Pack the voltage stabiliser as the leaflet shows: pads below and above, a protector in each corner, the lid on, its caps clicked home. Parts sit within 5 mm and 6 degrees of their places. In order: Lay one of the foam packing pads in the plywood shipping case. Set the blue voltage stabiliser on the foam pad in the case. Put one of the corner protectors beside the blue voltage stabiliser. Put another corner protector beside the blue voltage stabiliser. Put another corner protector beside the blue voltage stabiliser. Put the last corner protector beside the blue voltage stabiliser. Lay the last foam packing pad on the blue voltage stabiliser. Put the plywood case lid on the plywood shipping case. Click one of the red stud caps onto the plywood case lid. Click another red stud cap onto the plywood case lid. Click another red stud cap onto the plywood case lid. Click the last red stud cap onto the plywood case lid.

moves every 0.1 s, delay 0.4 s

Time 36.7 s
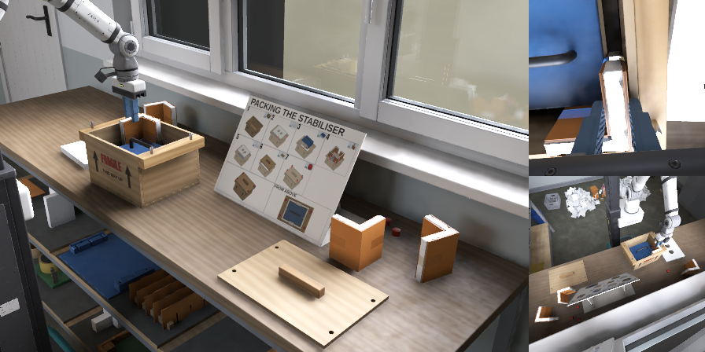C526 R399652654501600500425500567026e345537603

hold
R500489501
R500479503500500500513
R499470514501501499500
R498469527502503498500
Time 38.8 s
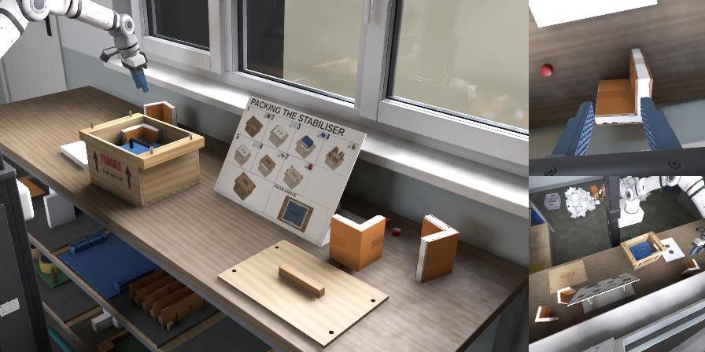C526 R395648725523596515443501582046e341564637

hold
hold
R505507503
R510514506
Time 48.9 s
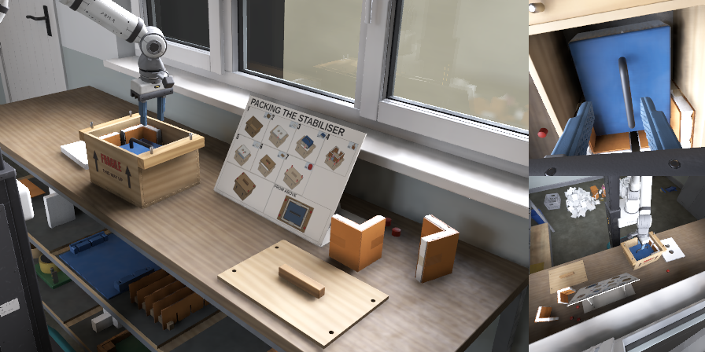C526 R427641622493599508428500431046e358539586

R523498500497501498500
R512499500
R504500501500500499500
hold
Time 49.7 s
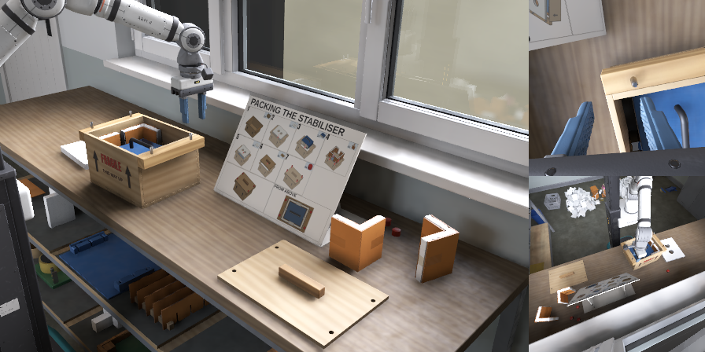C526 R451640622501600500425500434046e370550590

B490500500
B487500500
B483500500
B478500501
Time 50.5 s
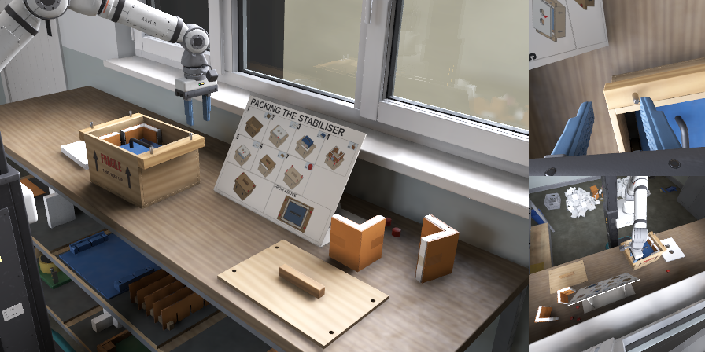C526 R457640617501600500425501434046e376550584

B462500502
B459500502
B456500502
B453500502
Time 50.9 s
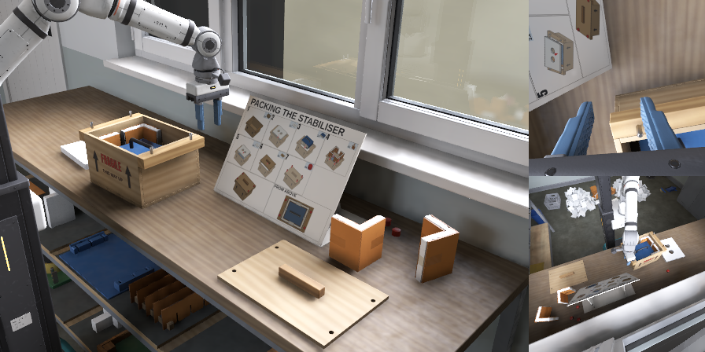C526 R466640607501600500425501434046e385550574

B451500503
B450499503
B449499503
B448499502
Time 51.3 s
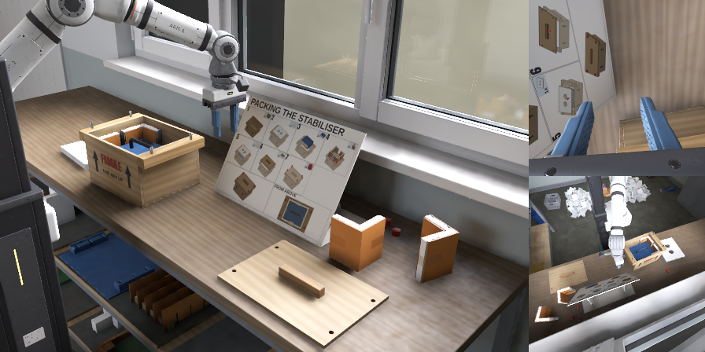C526 R479640594501600500425501434046e398550561

B447499501
B446499501
B446499500
B447499499
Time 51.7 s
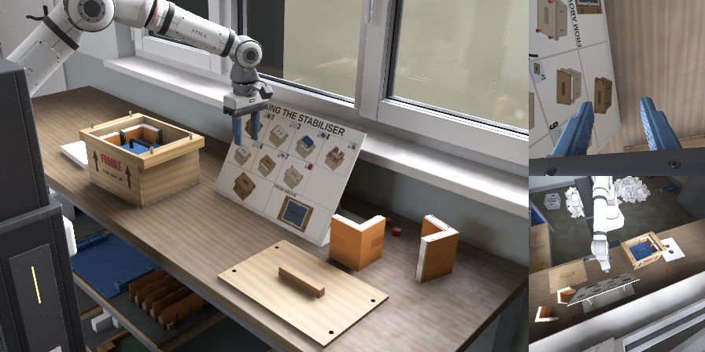C526 R494640579501600500426501433046e413550545

B447499499
B448499498
B450499498
B451499498
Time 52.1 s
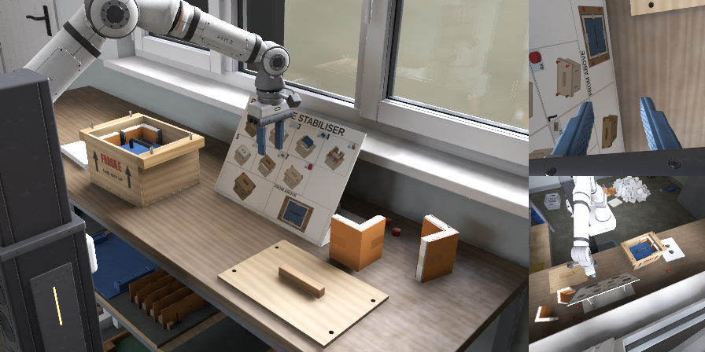C526 R510640563501600500426501433046e429550529

B452499498
B455499498
B458499499
B460499498
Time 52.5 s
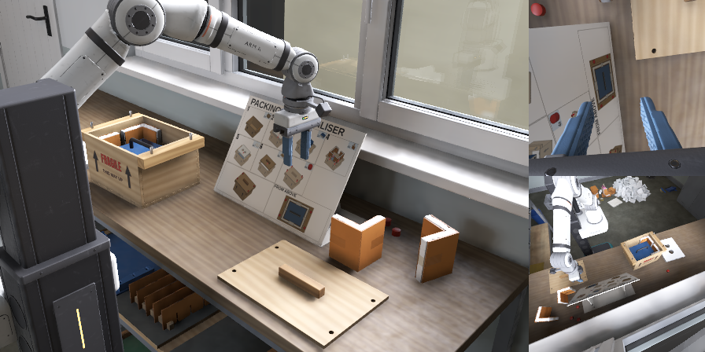C526 R525640548501600500426501433046e444550514

B462499498
B465499498
B469499498
B473499497
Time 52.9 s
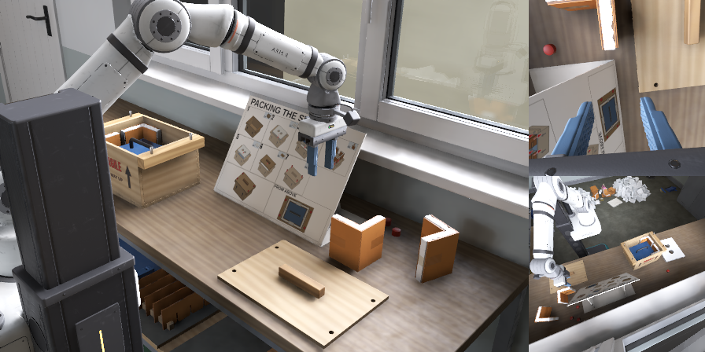C526 R537640536501600500426501432046e457550501

B476499497
B480499497
B484499497
B488499497
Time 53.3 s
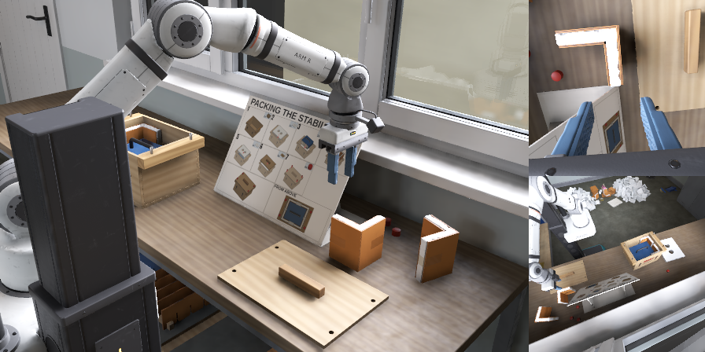C526 R547640526501600500427501432046e466550492

B493499497
B497499497
hold
hold
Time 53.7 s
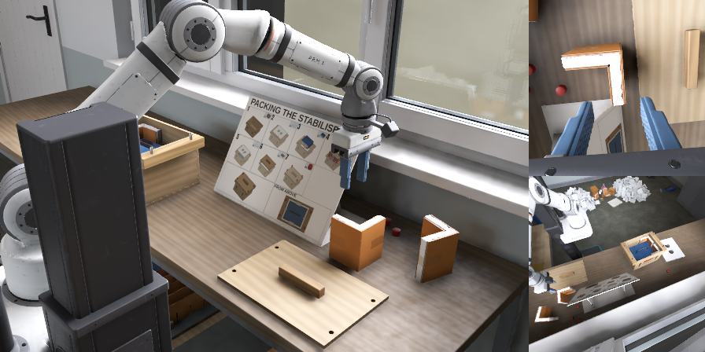C526 R552640521501600500427501432046e471550487

R500510500 B500500500
R499520501
R500523501
R500519501500501500500
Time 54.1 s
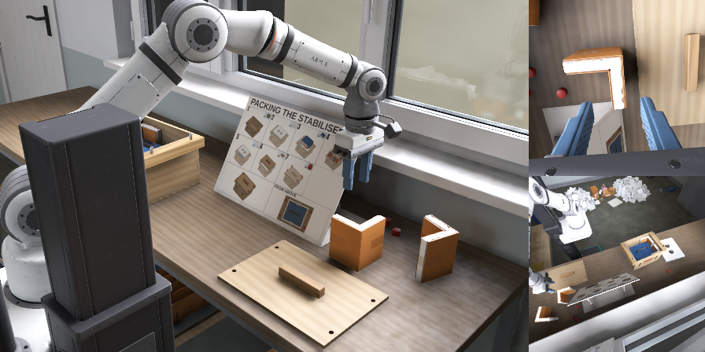C526 R552640521501600500427501432046e472550486

R499511500
hold
R500500500
R500500500
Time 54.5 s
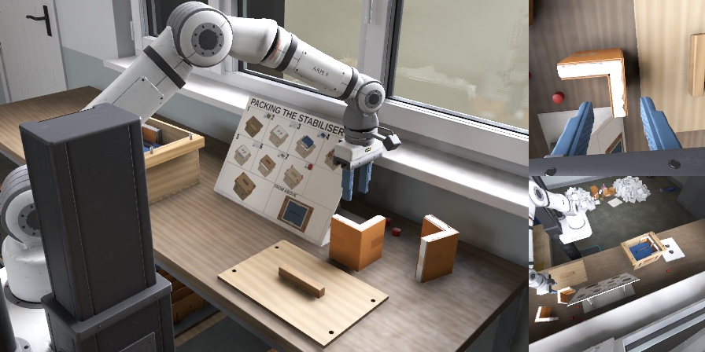C526 R552648521501600500426500433046e474553487

R500502501
R498508503
R496515505
R494522506
R495525506
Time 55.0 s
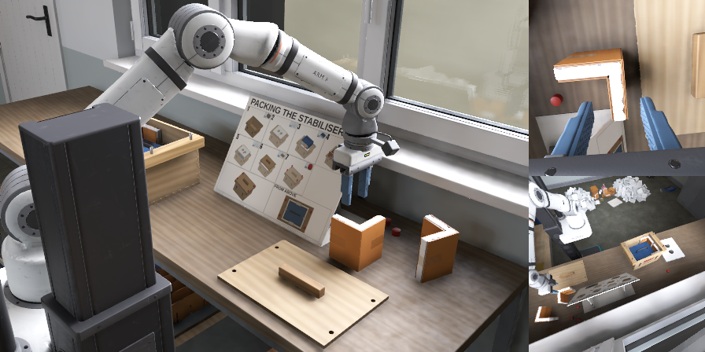C526 R552649521501600500426501433046e474553488

R496524504
R498521502
R500518501
R500515500
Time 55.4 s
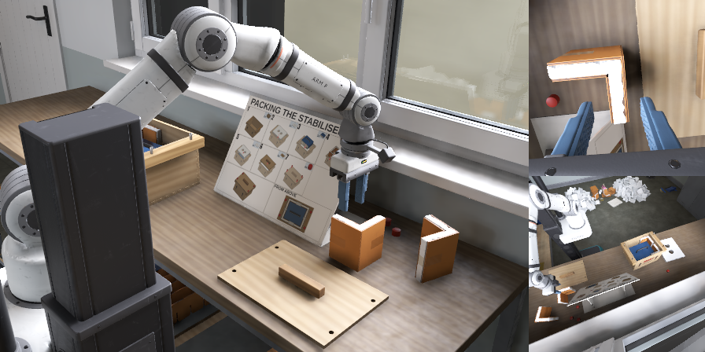C526 R550657523501600500426500433046e476555490

R500509500
hold
hold
R500500500500500500460
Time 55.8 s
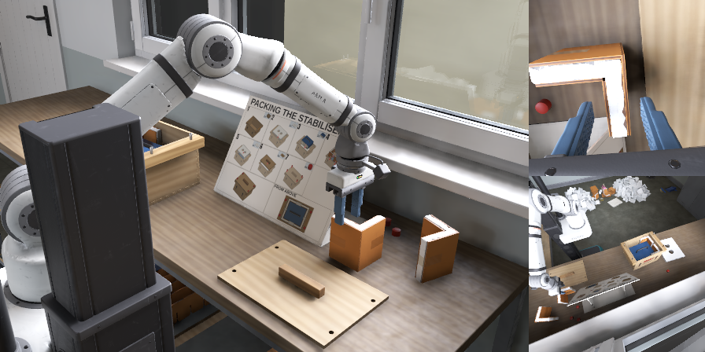C526 R550665524501600500426500433046e478559491

R500500500500500500460
R500500500500500500460
R500499500500500500461
hold
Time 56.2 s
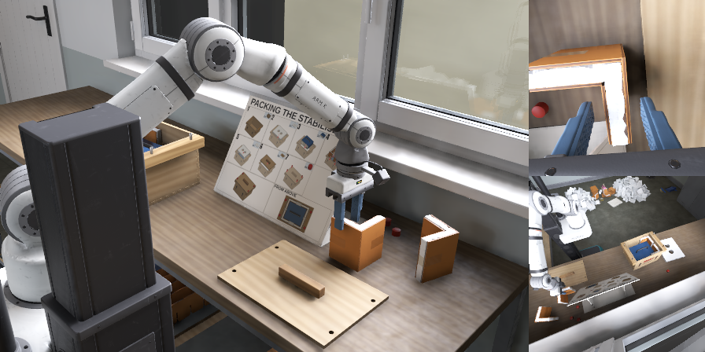C526 R550667524501600500426501433046e478559491

hold
hold
hold
R499489500
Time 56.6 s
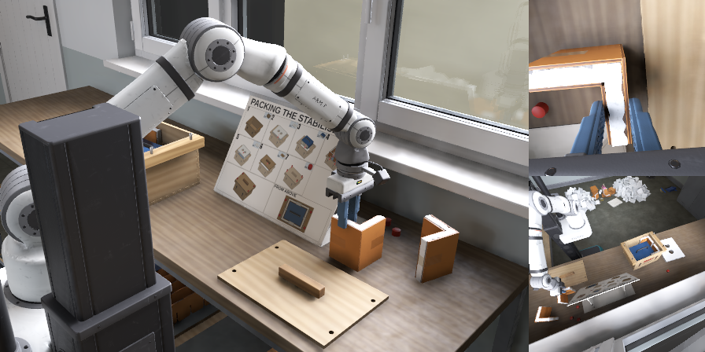C526 R550667524501600500426500433023e478559491

R499475500
R500460500
R500451500500499500500
R500445500
R499442500
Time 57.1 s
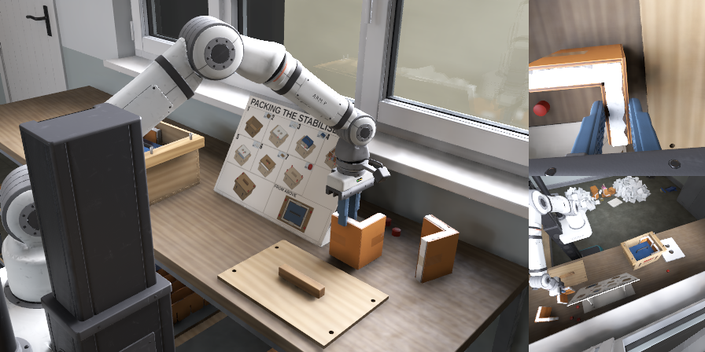C526 R550662524501600500426501433023e477557491

R499443501
R497444502500499500500
R489447506
R479451512500499500500
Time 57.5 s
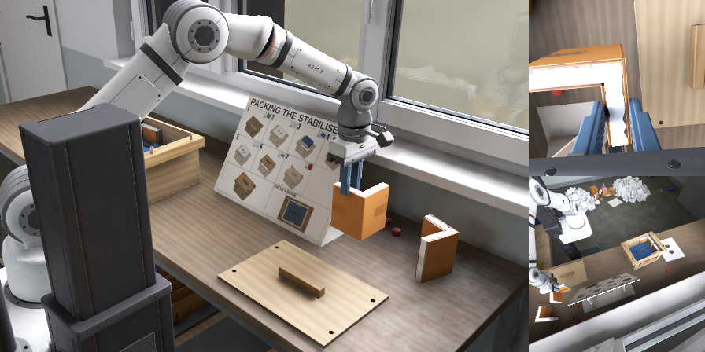C526 R550639524501600500426501432023e470549488

R468462519
R459474524499499501500
R453487527
R451495529500499500500
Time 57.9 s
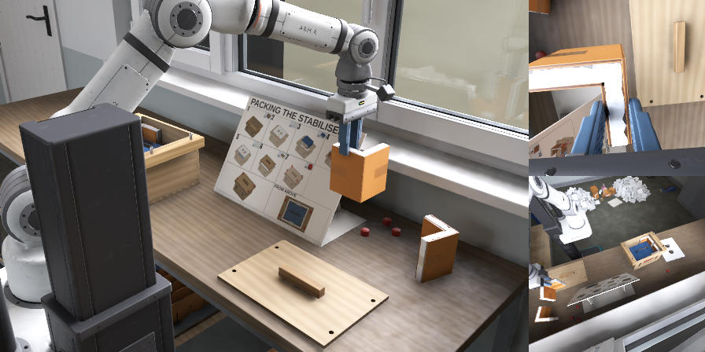C526 R545617526501600500427501431023e462541486

R451499529
R451499529501499501500
R451500529500499501500
R451500529
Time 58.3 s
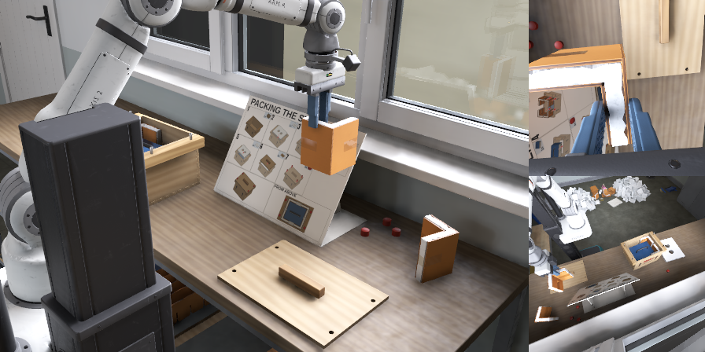C526 R526610537501600500428501431023e449534487

R451499529500499500500
R451499528
R451500528
R451500529501499501500
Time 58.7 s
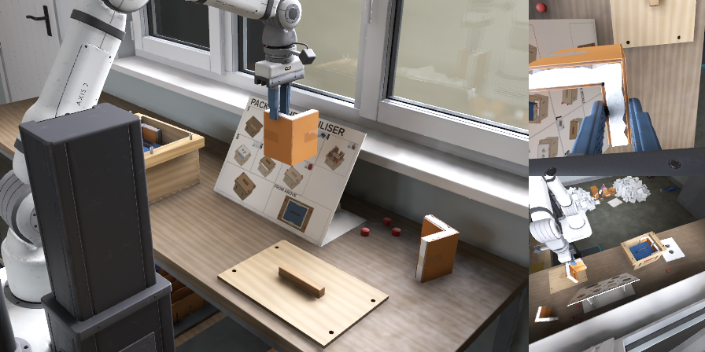C526 R505610549501600500429501430023e438529488

R451499529
R451500529500499501500
R451500529
R451500529500499500500
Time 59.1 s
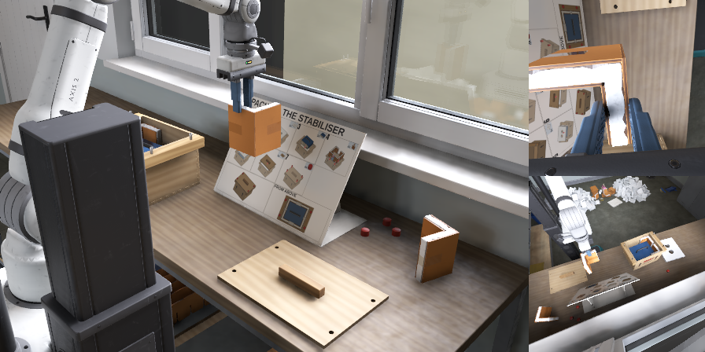C526 R484610561501600500430501429023e429526490

R451499528
R451500528
R451500529500499501500
R451500529
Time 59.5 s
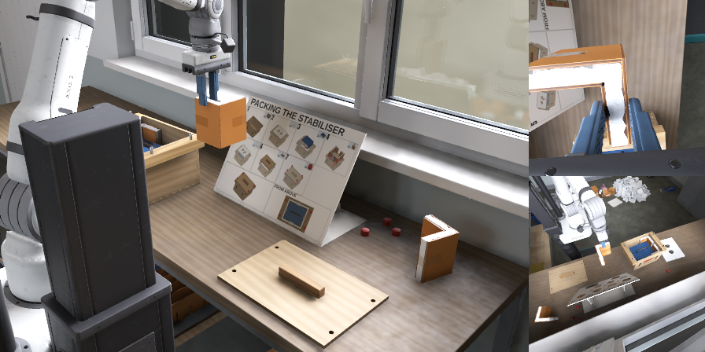C526 R463610573501600500431501428023e422526493

R451500529
R451500529501499500500
R451503529
R453507528
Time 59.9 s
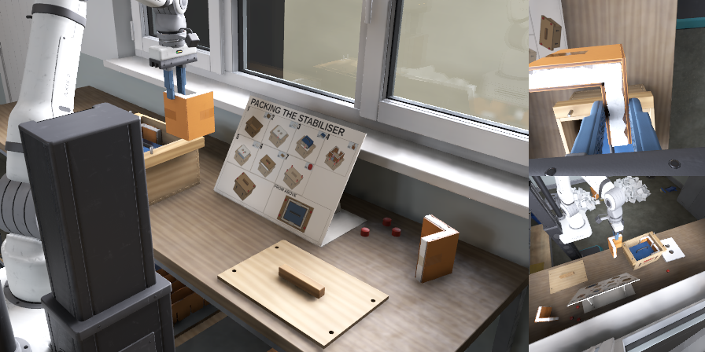C526 R441610585501600500431500427023e416528499

R457516525500499501500
R464524521
R478526513
R490522506
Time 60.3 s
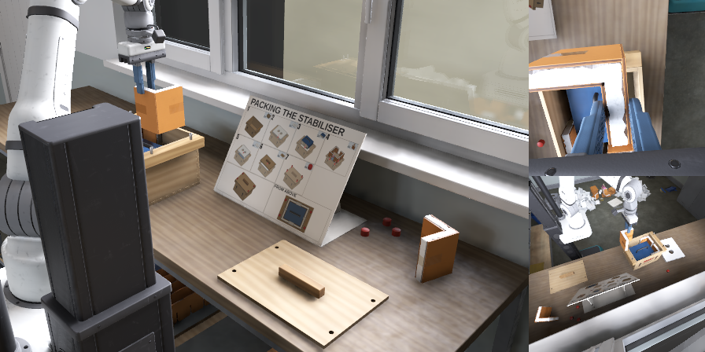C526 R420611597501600500432501427023e410531507

R498512501
R500504500
hold
R500500500500499500500
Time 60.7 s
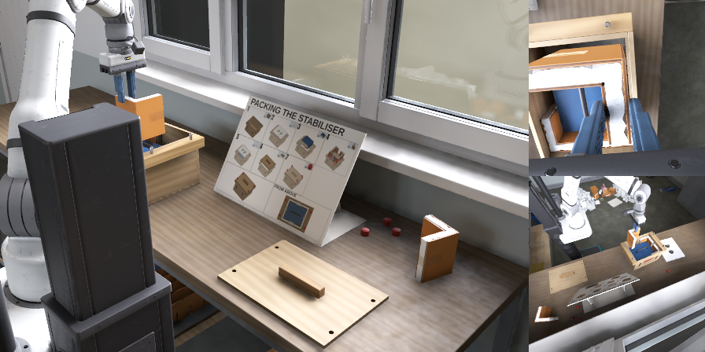C526 R410621603501600500433501426023e406536514

hold
hold
R499509496
R498520493500499500500
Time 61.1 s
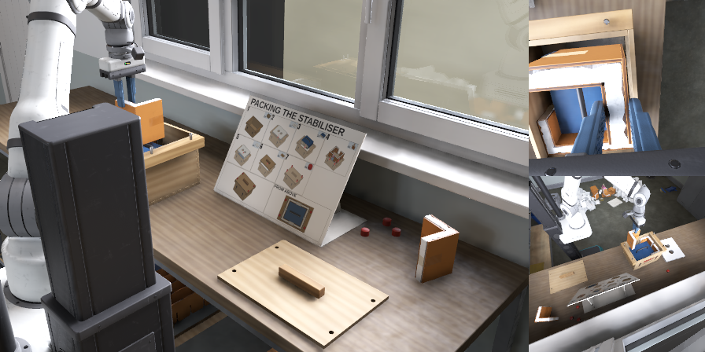C526 R410622603501600500433501426023e406536515

R499529495499499500500
R500531498
R500526498498500500500
R500519496
